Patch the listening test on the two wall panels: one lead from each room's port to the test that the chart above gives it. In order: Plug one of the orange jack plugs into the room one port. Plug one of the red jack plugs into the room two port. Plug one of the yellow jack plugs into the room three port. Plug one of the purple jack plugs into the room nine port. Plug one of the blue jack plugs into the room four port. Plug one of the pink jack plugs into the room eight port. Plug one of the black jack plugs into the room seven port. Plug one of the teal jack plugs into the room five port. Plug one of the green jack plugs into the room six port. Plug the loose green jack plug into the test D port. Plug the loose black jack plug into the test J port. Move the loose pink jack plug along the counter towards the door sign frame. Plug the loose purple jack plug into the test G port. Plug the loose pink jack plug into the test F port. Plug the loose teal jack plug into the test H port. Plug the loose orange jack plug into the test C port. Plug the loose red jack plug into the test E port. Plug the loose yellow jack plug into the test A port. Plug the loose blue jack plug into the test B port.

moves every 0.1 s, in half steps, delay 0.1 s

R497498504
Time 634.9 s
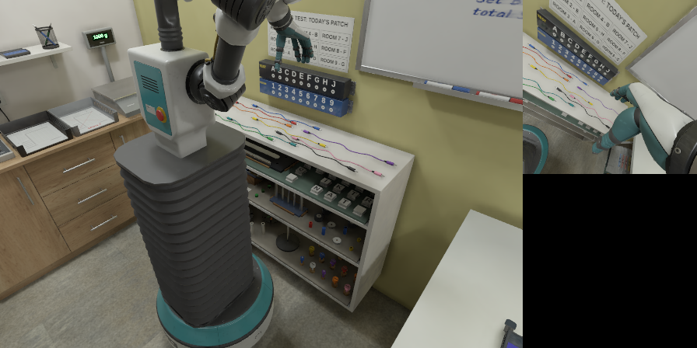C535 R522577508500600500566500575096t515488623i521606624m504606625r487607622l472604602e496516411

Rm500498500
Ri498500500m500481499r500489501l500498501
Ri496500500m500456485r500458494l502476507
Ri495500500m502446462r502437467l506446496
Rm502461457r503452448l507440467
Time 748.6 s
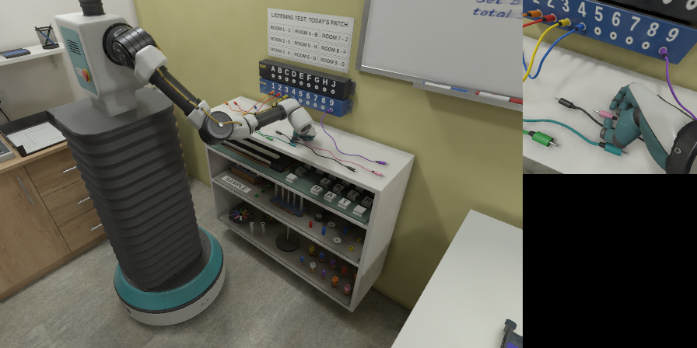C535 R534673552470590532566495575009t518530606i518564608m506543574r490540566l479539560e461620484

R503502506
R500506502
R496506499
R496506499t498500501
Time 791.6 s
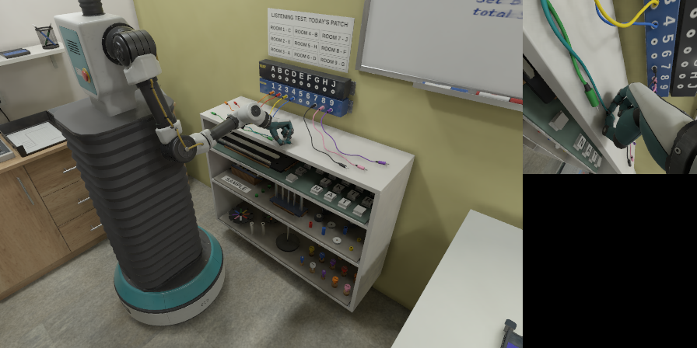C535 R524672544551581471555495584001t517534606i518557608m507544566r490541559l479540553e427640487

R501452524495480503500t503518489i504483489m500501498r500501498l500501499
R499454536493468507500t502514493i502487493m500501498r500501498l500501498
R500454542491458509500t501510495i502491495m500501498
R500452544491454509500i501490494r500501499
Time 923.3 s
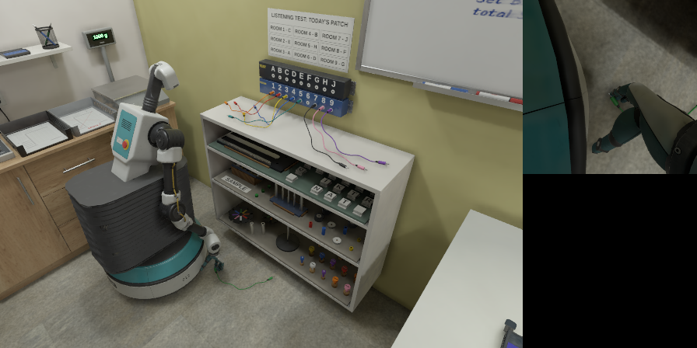C535 R416874543451580466556559559096t515488623i521606624m504607625r487606622l472604602e389752533

B490500500
B490500500
B490499500
B491499500
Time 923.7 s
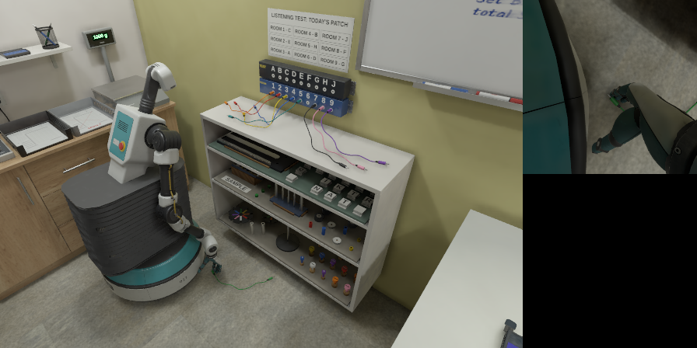C535 R413874539451580466555559559096t515488623i521606624m504606625r487606622l472604602e386752529

B492500500
B493500500
B494500500
B495500500
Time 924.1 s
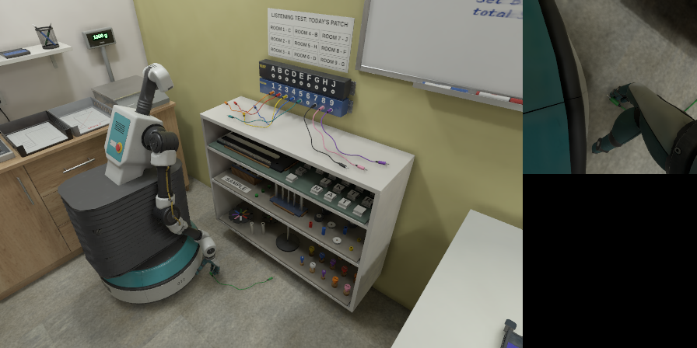C535 R411874536451580466555559559096t515488623i521606624m504606625r487606622l472604602e384752526

hold
B499500500
B498500500
B496499500
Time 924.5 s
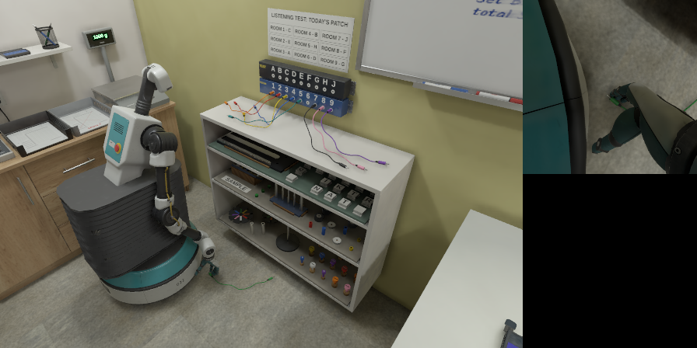C535 R410874536451580466555559559096t515488623i521606624m504606625r487606622l472604602e383752525

B494499500
B494500500
B496500500
hold
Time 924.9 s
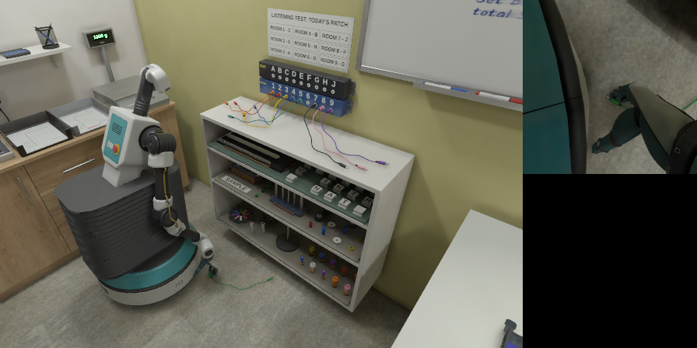C535 R409874534451580466555559559096t515488623i521606624m504606625r487606622l472604602e382752524

hold
hold
hold
hold
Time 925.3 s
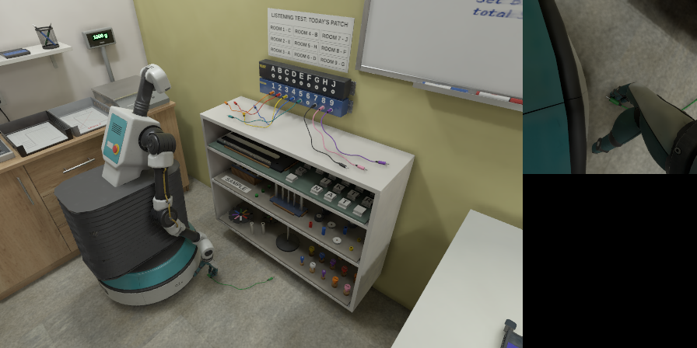C535 R409874534451580466555559559096t515488623i521606624m504606625r487606622l472604602e382752523

hold
hold
hold
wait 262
R509486505500498498500
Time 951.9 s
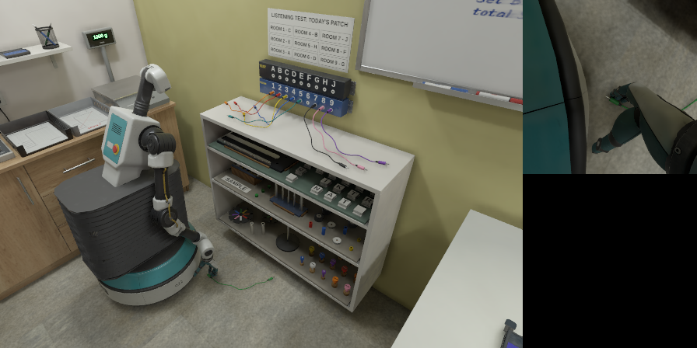C535 R409874534451580466555559559096t515488623i521606624m504606625r487606622l472604602e381752523

R521476509503496496500
R529476512505492493500
R530482514506486489500
R528484514506484487500
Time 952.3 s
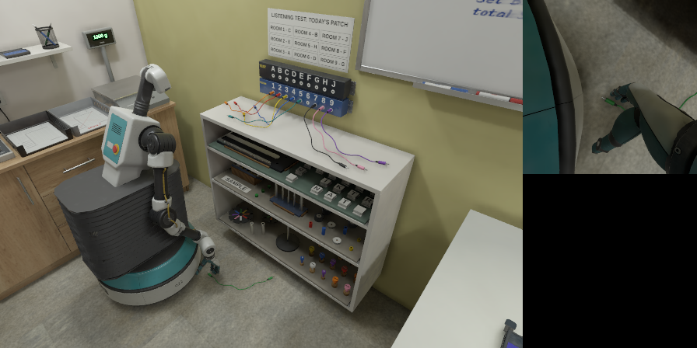C535 R413871535455582466555556562096t515488623i521606624m504606625r487606622l472604602e381751521

R529486512508482485500
R525490509506480485500
R521494509506480487500
R515496508506480489500
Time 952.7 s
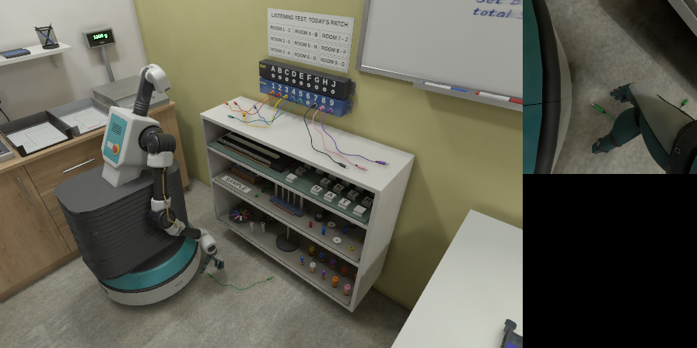C535 R419869538468588465551547572096t515488623i521606624m504606625r487606622l472604602e380750519

R515496508506478489500
R513498510506478487500
R513498512508480487500
R508500515508480487500
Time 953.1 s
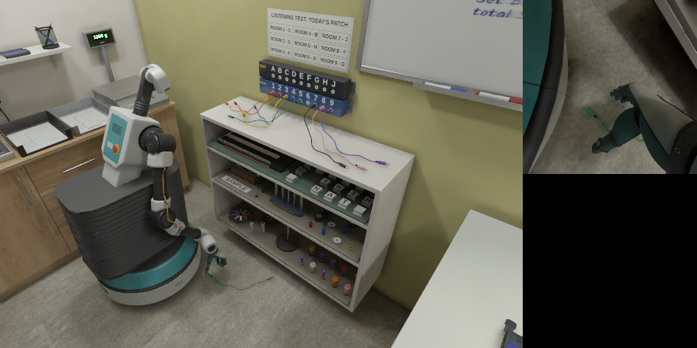C535 R423869540482592464543540581096t515488623i521606624m504606625r487606622l472604602e380750519

R505502519510482487500
R499502524511486491500
R494502525513490494500
R491502523511494495500
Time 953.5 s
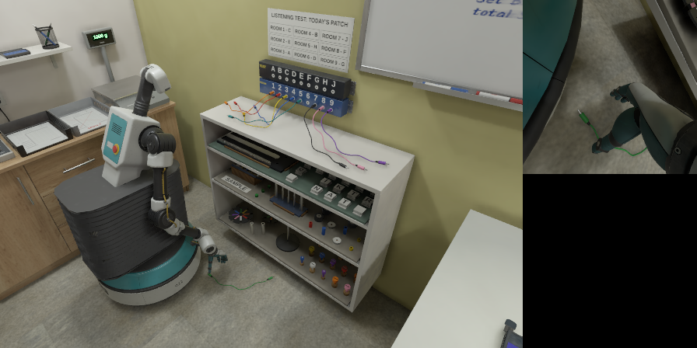C535 R425870544494595470534531589096t515488623i521606624m504606625r487606622l472604602e380751520

R490502517506496497500
R495500509504498499500
hold
R500496500
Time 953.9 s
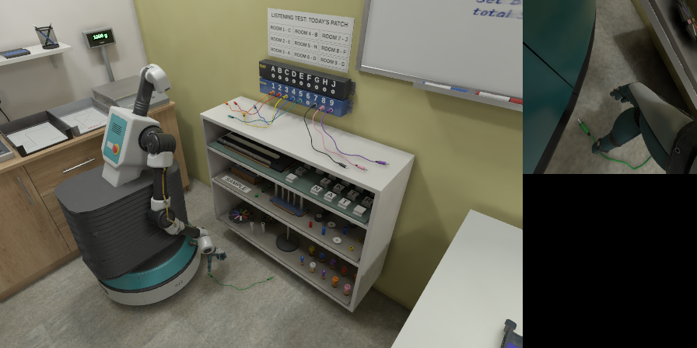C535 R423871548497597475532524592096t515488623i521606624m504606625r487606622l472604602e380751521

hold
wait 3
Ri499500500m500495500
Ri497500500m500472496r500482501l500494503
Ri496500500m501447477r500453490l503467507
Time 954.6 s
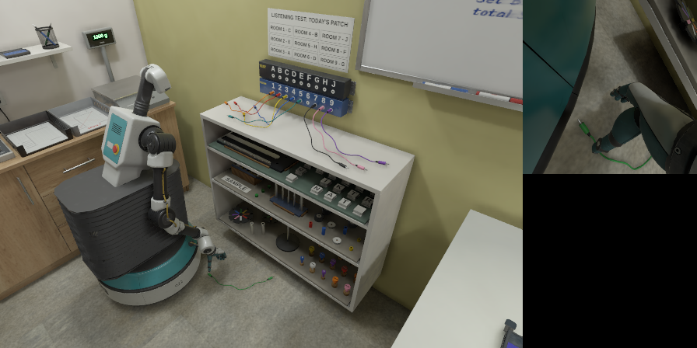C535 R423871548497597475532524592096t515488623i520606624m504602625r487605622l472604602e380751521

Ri496500500m502449460r502439461l507441489
Ri497500500m502471457r503457450l507445459
Rr502484463l502473455
Rl500497473
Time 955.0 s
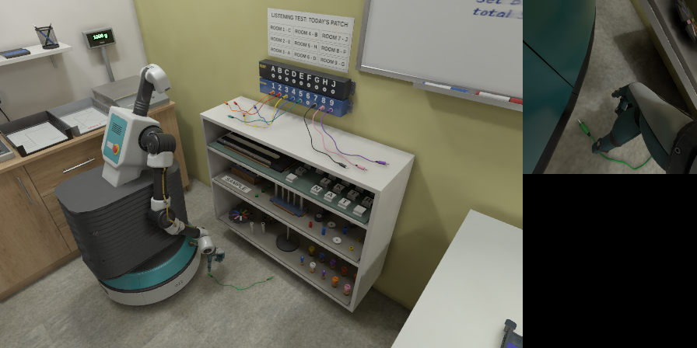C535 R423871548497597475532524592072t515488623i516606624m506544580r490540578l478538578e380751521

Rm500500497r500500496l501501493
Rr500501495l501500496
Rm500500499
Rr500500498l500500498
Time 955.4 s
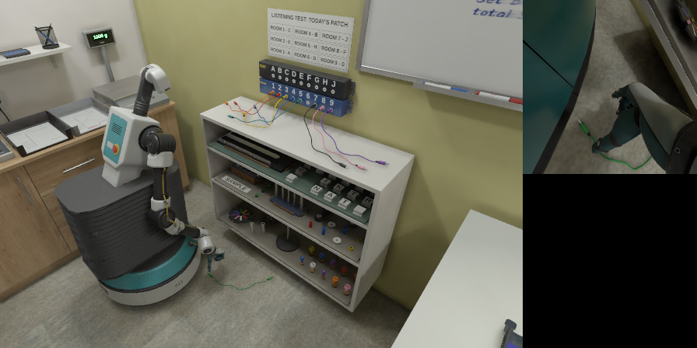C535 R423871548497597475532524592071t515488623i515605624m506544575r490540568l479539561e380751521

Rr500500499 B501501496
B504502484
B510504468
B515507452
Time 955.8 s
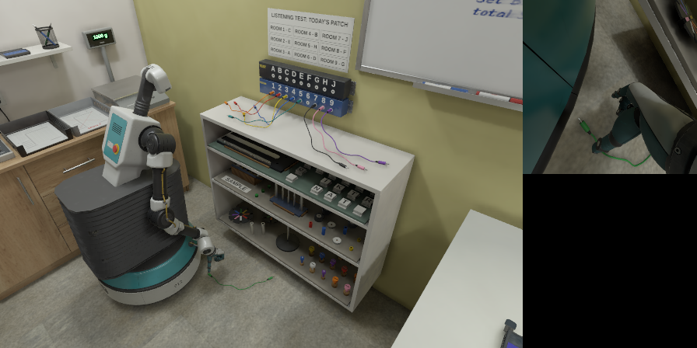C535 R423871546496597475535524591071t515488623i515605624m506544574r490540566l479539560e379751521

B518508441
B519509436
B520509434
B519508437
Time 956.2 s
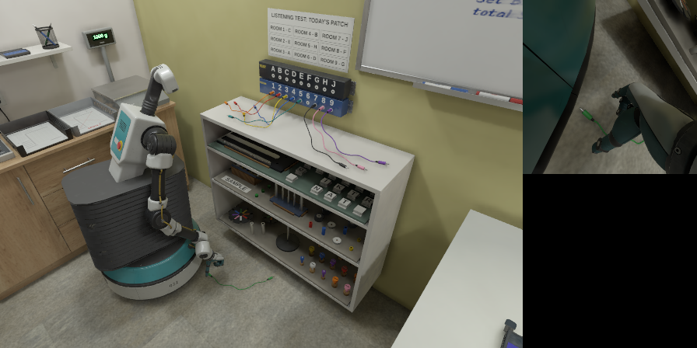C535 R423871538492597477551524583071t515488623i515605624m506544574r490540566l479539560e375751521

B516507445
B512506458
B507503474
hold
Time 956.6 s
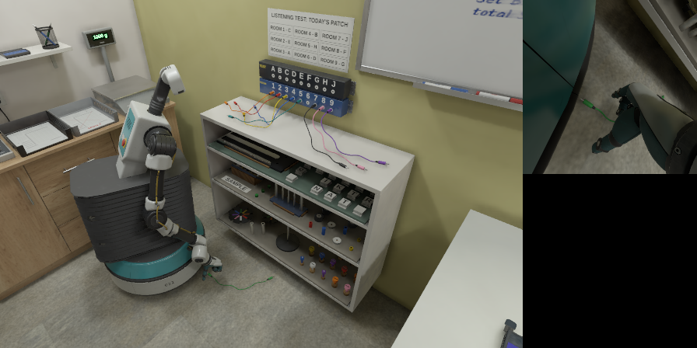C535 R422871531488597478563524574071t515488623i515605624m506544574r490540566l479539560e371751521

hold
hold
hold
hold
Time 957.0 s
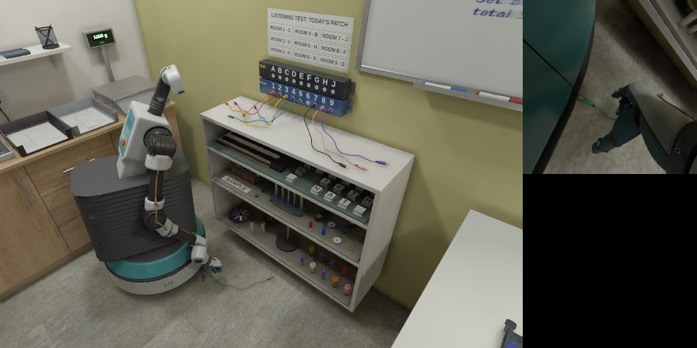C535 R421871530488597478563524574071t515488623i515605624m506544574r490540566l479539560e371751521

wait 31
Rt500515501i500491501
Rt500517499i500488501
Rt500515495i500488500
Rt500512488i500488490
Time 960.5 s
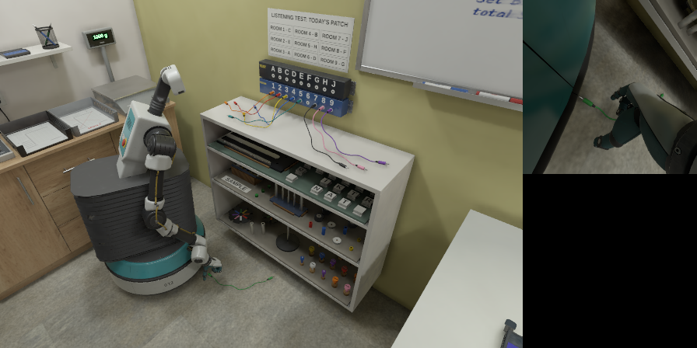C535 R421871530488597478563524574054t515501624i515596625m506544574r490540566l479539560e371751521

Rt500511485i500487483
Rt501512489i501489485
Rt501512494i501490492
Rt501510498i501490498
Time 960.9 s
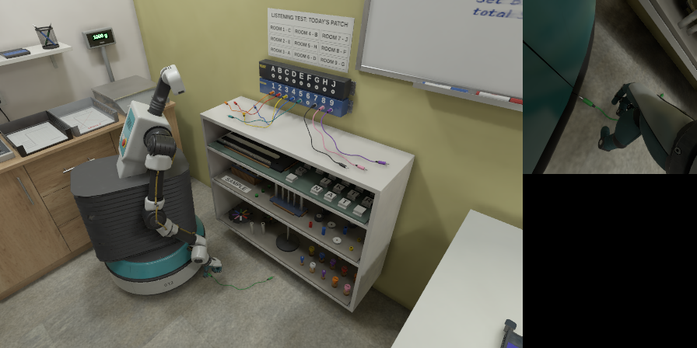C535 R421871530488597478563524574029t516517609i516578610m506544574r490540566l479539560e371751521

Rt501509499i501489500
Rt500499499i500499499m500500499r500500499l500500499
Rt499494500i500499500m501500500r500501500l500501500
Rt500499500i500497500r500500501
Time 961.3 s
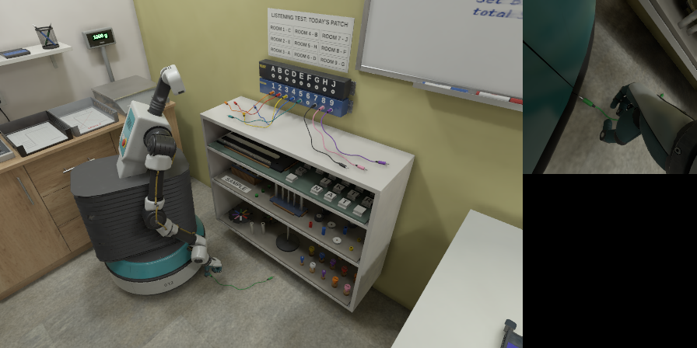C535 R421871530488597478563524574014t517527606i517567608m506544574r490540566l479539560e371751521

Rm500500501r500500501
Rt501504500
Rt500503500l500499500
Rt500502499i500497499m500500499r500500499l500500499
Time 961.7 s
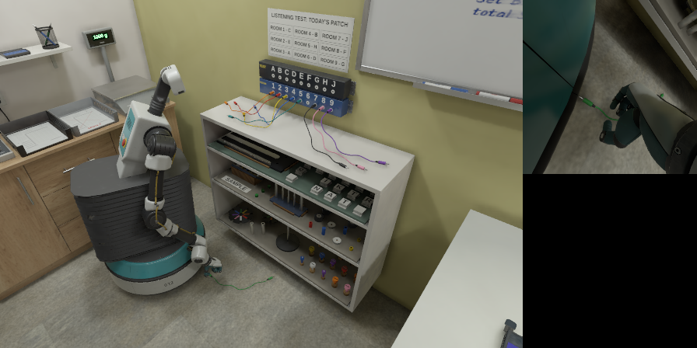C535 R421871530488597478563524574013t517526606i517565608m506544574r490540567l479540560e371751521

Rt500501500i500499500m500500499l501500500
Ri500499500
R500500502t501501500i500501500m500500501
R499508508502500500500t500501500
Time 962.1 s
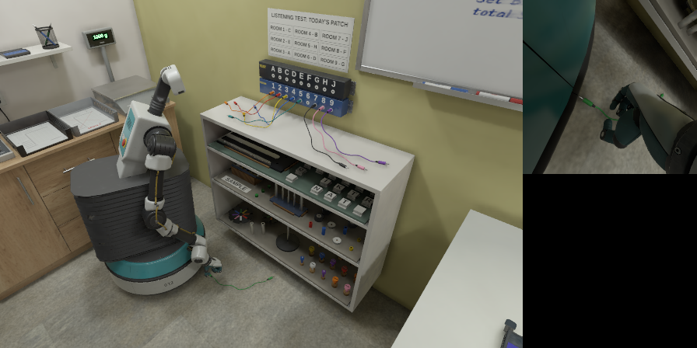C535 R421871530488597478563524574011t517528606i518564608m506544574r490540566l479539560e371751521

R498518516504500501500t500501500
R498522518504502499500
R498524518504502499500
R494526513
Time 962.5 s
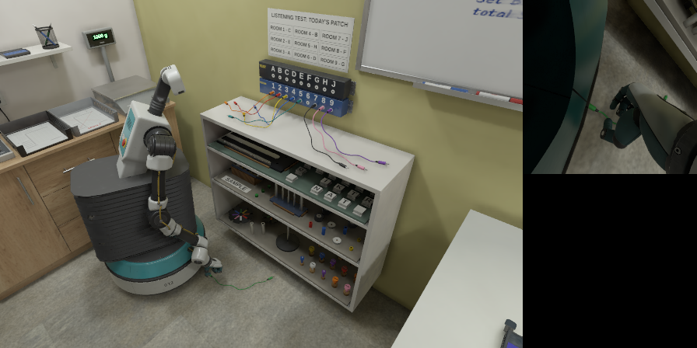C535 R421876533488597481564522574010t517529606i518564608m506544574r490540566l479539560e375753524

R497524510502500500500
R495520505
R498512502502500498500
hold
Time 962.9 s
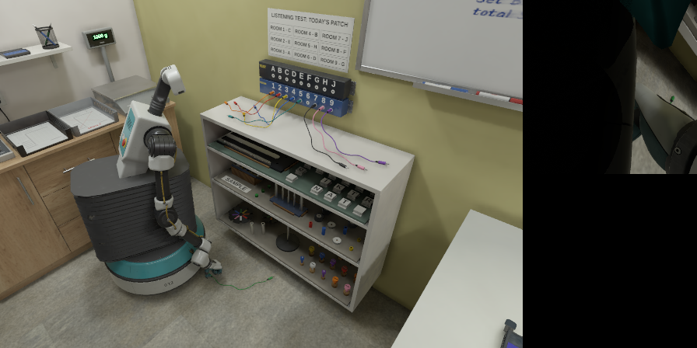C535 R420881535488598482564521574010t517529606i518564608m506544575r490540566l479539560e382754528

hold
hold
hold
R507484493499502504500
R516472486499506506500
